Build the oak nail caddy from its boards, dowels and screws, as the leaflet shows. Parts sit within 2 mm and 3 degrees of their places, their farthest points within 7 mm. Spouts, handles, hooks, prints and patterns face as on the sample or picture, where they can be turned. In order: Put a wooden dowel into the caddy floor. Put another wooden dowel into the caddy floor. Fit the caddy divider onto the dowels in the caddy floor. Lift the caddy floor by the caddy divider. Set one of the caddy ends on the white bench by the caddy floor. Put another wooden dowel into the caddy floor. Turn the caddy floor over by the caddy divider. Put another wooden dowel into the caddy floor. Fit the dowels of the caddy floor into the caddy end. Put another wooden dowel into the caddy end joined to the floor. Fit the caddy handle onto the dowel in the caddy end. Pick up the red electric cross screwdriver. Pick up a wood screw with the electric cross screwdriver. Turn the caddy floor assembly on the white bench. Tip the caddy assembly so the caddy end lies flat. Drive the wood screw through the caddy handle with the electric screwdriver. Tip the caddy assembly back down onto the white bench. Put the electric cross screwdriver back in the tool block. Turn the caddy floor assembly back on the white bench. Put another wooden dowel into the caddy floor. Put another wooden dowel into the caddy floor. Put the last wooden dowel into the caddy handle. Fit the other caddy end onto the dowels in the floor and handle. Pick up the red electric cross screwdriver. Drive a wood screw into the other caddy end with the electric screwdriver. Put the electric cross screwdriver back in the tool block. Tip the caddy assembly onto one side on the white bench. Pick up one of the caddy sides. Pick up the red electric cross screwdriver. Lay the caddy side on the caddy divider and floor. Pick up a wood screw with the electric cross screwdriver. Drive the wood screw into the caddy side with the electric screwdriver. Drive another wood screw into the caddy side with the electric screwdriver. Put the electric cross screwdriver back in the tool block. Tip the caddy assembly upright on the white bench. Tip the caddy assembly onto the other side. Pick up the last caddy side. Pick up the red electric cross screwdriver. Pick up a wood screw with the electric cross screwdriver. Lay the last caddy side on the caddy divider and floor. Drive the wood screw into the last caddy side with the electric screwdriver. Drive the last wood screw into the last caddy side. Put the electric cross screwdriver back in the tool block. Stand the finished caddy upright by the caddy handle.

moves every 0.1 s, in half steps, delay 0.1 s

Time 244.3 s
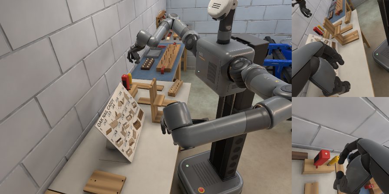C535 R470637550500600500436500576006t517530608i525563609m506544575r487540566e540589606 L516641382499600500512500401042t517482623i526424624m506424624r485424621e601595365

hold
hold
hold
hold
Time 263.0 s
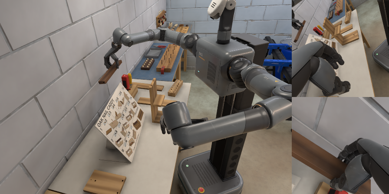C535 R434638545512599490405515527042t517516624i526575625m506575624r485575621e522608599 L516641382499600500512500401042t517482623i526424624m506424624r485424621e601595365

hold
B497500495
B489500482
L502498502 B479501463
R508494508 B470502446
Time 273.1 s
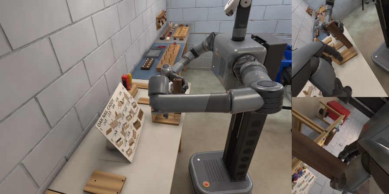C535 R536666499474512404597502474042t517517624i526575625m506575624r485575621e585651612 L514640423499600500479500402042t517492618i527410625m506456575r487460567e588596374

R496498501 L523492585500518500500t500490492i499511485
R498498501496500501500 L523492585500518500500t500490497i499510489
R498498501 L523492585500518500500t500489499i499510494
R498500501498500501500 L523492585502518499500t500489500i499510499
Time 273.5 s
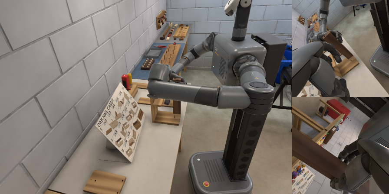C535 R535666500474509404596503474042t517517624i526575625m506575624r485575621e586653611 L519638444499600499464499407020t517477608i526426609m506456575r487460567e579598377

R498500501498500501500 L521492588502518499500i499511500e454506519
L523492585500518500500t501499499i500506498m500500499r500500499e449504524
R500500500 L523492585500518500500t500508500i500502500m500500499r500500501e448506527
R500502500 L523492585502518499500t500503500i500502500m500499500r500500501
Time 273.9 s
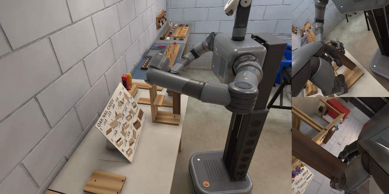C535 R535666500474508404596503474042t517517624i526575625m506575624r485575621e586653611 L524637463500600499451499413010t518473607i526435608m506456574r487460566e568600382

L523492587502520499500t500499500m500500501
R500502500 L523492585500520500500t500497500
L523492585500518500500t500496500r500500499
R500502500 L523492585500516500500t501490496i499510495m500500498r500500498
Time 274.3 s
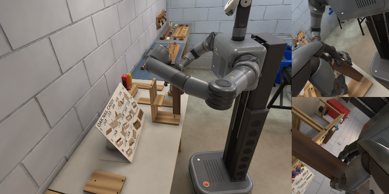C535 R535667500474508404596503474042t517517624i526575625m506575624r485575621e586653611 L529635482500600499439499421009t517472608i525437609m506456575r487460567e555601392

L521494581500516500500t500499500i500501500m500500499r500500499
L520498576502516499500t500498499i500503499
R500502500 L515510560503512501500t499503502i500495503m500500501r500500501
L511520541501508502500
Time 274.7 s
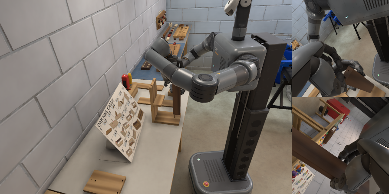C535 R535667500474508404596503474042t517517624i526575625m506575624r485575621e586653610 L533635498500600499430499428004t518468607i525441608m506456574r487460566e545602404

R502502499 L506526519500506500500
L504530505
L502524499
Ri499482495m500490498r500495499 L500514500
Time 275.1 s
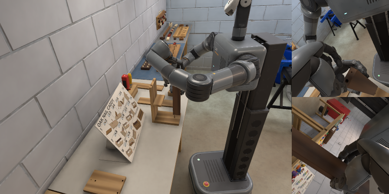C535 R535667500474508404596503474042t517517624i526575625m506575624r485575621e586653610 L534641501500600499428499430006t517470608i525438609m506456575r487460567e543604407

R500500500 L500506500
hold
hold
hold
R500502500498500501500
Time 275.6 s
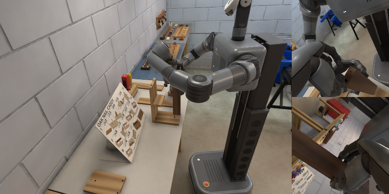C535 R535668500474508404596503474042t517517624i526575625m506575625r485575621e586653610 L534642501500600499428499430006t517470608i525438609m506456575r487460567e543605406

R500504500
R500508500499500503500 L500500500
R502510499499500503500
R502510499
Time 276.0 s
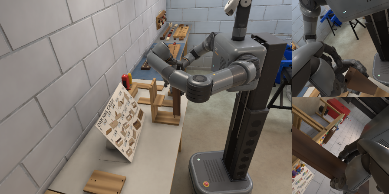C535 R535669500474506404596503474042t517517624i526575625m506575625r485575621e587654610 L534642501500600499428499430006t517470608i525438609m506456575r487460567e543605406

R500508500
R500508500
R502508499
R502506499
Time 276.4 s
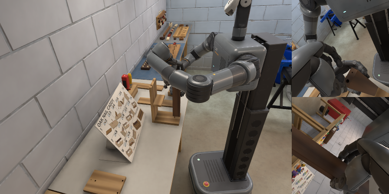C535 R535671500474506404596504474042t517517624i526575625m506575625r485575621e587655609 L534642501500600499428499430006t517470608i525438609m506456575r487460567e543605406

R500508500500500500500
hold
hold
R498502501
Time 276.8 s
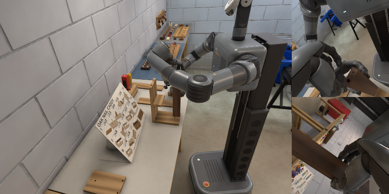C535 R535671499474505404596504474042t516517623i526575624m506575625r485575621e587655609 L534642501500600499428499430006t517470608i525438609m506456575r487460567e543605406

R498500501
R498496501500500500500
R498494501498500501500
R499496498497500499500
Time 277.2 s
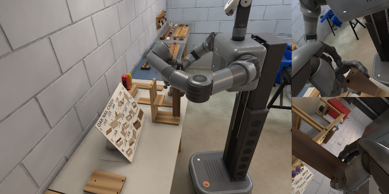C535 R535670500474505404596503474042t517517624i526575624m506575625r485575621e587655609 L534642501500600499428499430006t517470608i525438609m506456575r487460567e543605406

R499502498
R500508500
R500508500
R500510500
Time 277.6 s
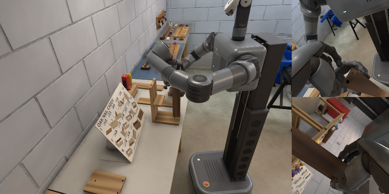C535 R534671499474504404597502474042t516517624i526575624m506575625r485575621e587656609 L534642501500600499428499430006t517470608i525438609m506456575r487460567e543605406

hold
R499510503
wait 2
R498506501
R498502501
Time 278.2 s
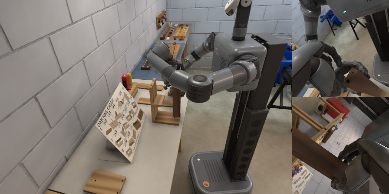C535 R535671499474504404597502474042t515517623i526575624m506576625r485575621e587656609 L534642501500600499428499430006t517470608i525438609m506456575r487460567e543605406

R496498501t506533490i499482496m500489497r499495499
R496494501500500500500
R498498501
R500502500
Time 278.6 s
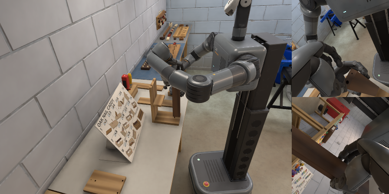C535 R534670499474504404597502474042t518517623i526576625m506575625r485575621e586656609 L534642501500600499428499430006t517470608i525438609m506456575r487460567e543605406

R500506500
R500510500
R500512500
R499512503
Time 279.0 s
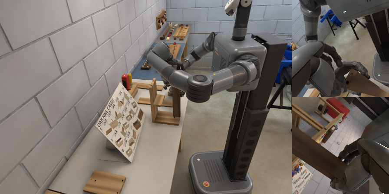C535 R534671499474503403597502474042t516517623i526575625m506575625r485575621e586656608 L534642501500600499428499430006t517470608i525438609m506456575r487460567e543605406

hold
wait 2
R498506501
R498502501
R496498501
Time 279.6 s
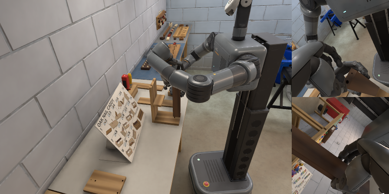C535 R534671499474503403597502474042t516517623i526575625m506575625r485575621e587656609 L534642501500600499428499430006t517470608i525438609m506456575r487460567e543605406

R498494501501500502500
hold
R499500498503500501500
R500506500
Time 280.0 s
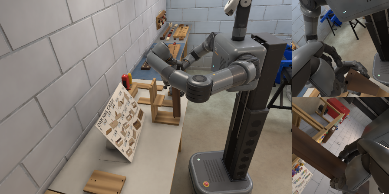C535 R534670499474504404597503474042t518517623i526576625m506575625r485574621e586656609 L534642501500600499428499430006t517470608i525438609m506456575r487460567e543605406

R500510500
R500510500
R498512501
hold
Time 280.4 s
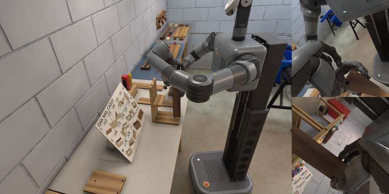C535 R534671499474504403597504474042t517517623i526576625m506575625r485574621e586656608 L534642501500600499428499430006t517470608i525438609m506456575r487460567e543605406

hold
hold
R497506503t507533491i499481496r499496499
R497502503i499481496r499496499
R498498501501500502500i499481496r499496499
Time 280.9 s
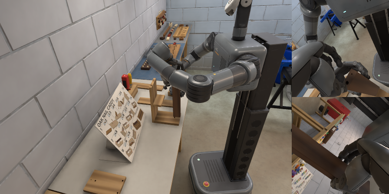C535 R534671499474504403597504474042t517517623i526576625m506575625r485574621e586656609 L534642501500600499428499430006t517470608i525438609m506456575r487460567e543605406

R498494501501500504500i499481496r499496500
R500498500i499481496r499496500
R500502500503500501500t503533491i499481496r499497500
R502508499i499480496r499496499
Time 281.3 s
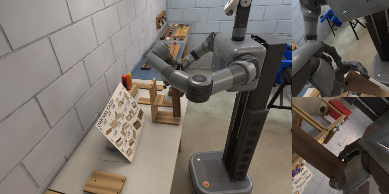C535 R534670499474505404596506474042t519517623i526576625m506575625r485573621e586655609 L534642501500600499428499430006t517470608i525438609m506456575r487460567e543605406

R501512502
R501512502500500500500
R498512501i499480496r499496499
R496512501i499480496r499496499
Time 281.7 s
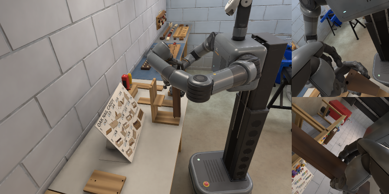C535 R534671499474504403597506475042t517517623i526576625m506575625r485574621e586655609 L534642501500600499428499430006t517470608i525438609m506456575r487460567e543605406

Ri499480496r499496499
Ri499480496r499497500
Ri499480496r499497500
Rr499497500
R496506501i499480495r499496499
R496504501i499480495r499496499
R496498501501500502500i499480495r499496499
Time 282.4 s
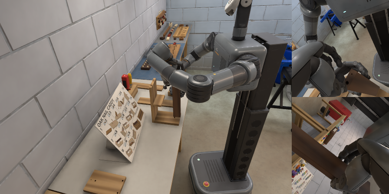C535 R534671499474504403597506475042t516517623i526576625m506575625r485574621e586655609 L534642501500600499428499430006t517470608i525438609m506456575r487460567e543605406

R499494503i499481496r499496499
R501494502501500504500i499480496r499497500
R500496500503500503500i499480496r499497500
R502502499503500503500t503534490i499480495r499497500
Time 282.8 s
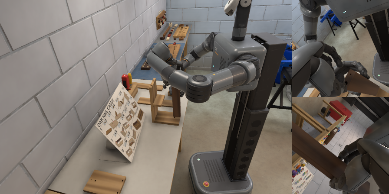C535 R534670500474505403596507475042t519517623i526576625m506574625r485573621e586655609 L534642501500600499428499430006t517470608i525438609m506456575r487460567e543605406

R502506499i499480495r499496499
R500508500i499480495r499496499
R500510500i499480496r499496499
R500510500i499480496r499497500
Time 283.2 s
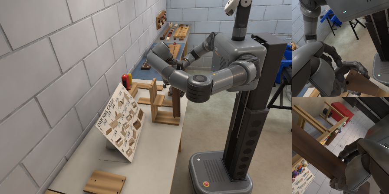C535 R534671499474505404596509475042t518517623i526576625m506575625r485573621e586654609 L534642501500600499428499430006t517470608i525438609m506456575r487460567e543605406

R498512501i499480496r499497500
Ri499480495r499496499
Ri499480495r499496499
Ri499480495r499496499
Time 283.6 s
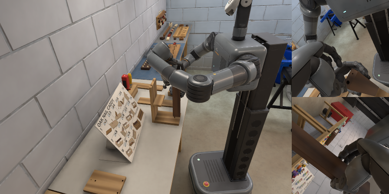C535 R534671499474505403596509475042t516517623i526576625m506575625r485573621e586655609 L534642501500600499428499430006t517470608i525438609m506456575r487460567e543605406

Ri499480496r499496499
Ri499480496r499496499
R496506501i499480496r499496499
R496502501i499480495r499497499
R499498503501500502500i499480495r499497500
R499494503i499480495r499497500
R500498500i499480496r499497500
